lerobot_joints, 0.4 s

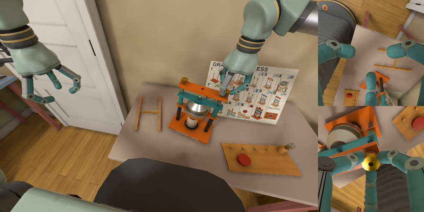R joints 113 32 -98 94 -108 113 1, 503 -154 299, -1 0 -100, -92 -39 0, 22, tips 0 -19 146, 17 9 146, -16 10 146. L joints 131 73 -99 121 -117 139 49, 333 371 339, 1 0 -100, 64 77 0, 50, tips 0 33 133, 28 -16 134, -28 -16 134. Torso joints 327. Base. Camera 103 17 601, 67 14 -73, 20 -98 0
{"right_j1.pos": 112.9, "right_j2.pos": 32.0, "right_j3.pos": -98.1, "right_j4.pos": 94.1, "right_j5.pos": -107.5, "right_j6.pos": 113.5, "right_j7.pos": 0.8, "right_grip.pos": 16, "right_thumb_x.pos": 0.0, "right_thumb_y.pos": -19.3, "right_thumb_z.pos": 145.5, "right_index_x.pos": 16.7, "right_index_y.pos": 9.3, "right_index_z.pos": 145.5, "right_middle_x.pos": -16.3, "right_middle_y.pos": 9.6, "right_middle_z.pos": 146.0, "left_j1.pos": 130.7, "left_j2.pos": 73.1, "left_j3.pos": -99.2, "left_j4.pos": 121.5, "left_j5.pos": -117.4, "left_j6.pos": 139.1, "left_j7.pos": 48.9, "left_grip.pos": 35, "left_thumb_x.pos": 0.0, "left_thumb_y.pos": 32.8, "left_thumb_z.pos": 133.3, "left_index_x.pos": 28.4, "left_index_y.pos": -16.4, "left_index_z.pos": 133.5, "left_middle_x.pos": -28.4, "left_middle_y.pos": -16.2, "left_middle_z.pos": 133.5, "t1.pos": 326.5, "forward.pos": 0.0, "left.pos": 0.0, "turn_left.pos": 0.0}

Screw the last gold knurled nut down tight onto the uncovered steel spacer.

{"right_j1.pos": 109.4, "right_j2.pos": 32.4, "right_j3.pos": -92.6, "right_j4.pos": 94.2, "right_j5.pos": -112.9, "right_j6.pos": 118.6, "right_j7.pos": 62.0, "right_grip.pos": 5, "right_thumb_x.pos": 0.0, "right_thumb_y.pos": -9.9, "right_thumb_z.pos": 141.5, "right_index_x.pos": 3.3, "right_index_y.pos": 2.7, "right_index_z.pos": 138.5, "right_middle_x.pos": -2.6, "right_middle_y.pos": 1.0, "right_middle_z.pos": 138.3, "left_j1.pos": 130.7, "left_j2.pos": 73.1, "left_j3.pos": -99.1, "left_j4.pos": 121.5, "left_j5.pos": -117.4, "left_j6.pos": 139.1, "left_j7.pos": 48.9, "left_grip.pos": 35, "left_thumb_x.pos": 0.0, "left_thumb_y.pos": 32.9, "left_thumb_z.pos": 133.3, "left_index_x.pos": 28.7, "left_index_y.pos": -16.4, "left_index_z.pos": 133.6, "left_middle_x.pos": -28.0, "left_middle_y.pos": -16.5, "left_middle_z.pos": 133.6, "t1.pos": 326.5, "forward.pos": -0.1, "left.pos": 0.2, "turn_left.pos": 0.0}
